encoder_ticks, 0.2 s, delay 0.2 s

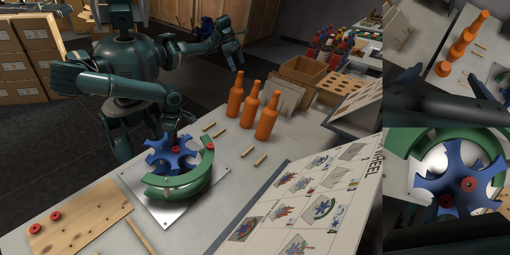R joints 115 16 -116 100 -68 69 37, 423 -31 148, 0 0 -100, 60 -80 0, 38. L joints 140 105 -97 132 -95 108 43, 313 453 303, 50 18 -85, 35 -94 0, 110. Torso joints 367. Base. Camera 919 -362 724, -57 49 -65, 63 78 3
3358,2233,731,3185,1277,2837,2469,38,3647,3242,946,3549,968,3272,2536,110,367,0,0,2048

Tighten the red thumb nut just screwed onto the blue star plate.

3307,2252,791,3184,1226,2888,1934,38,3646,3243,945,3550,966,3271,2536,110,368,0,0,2048
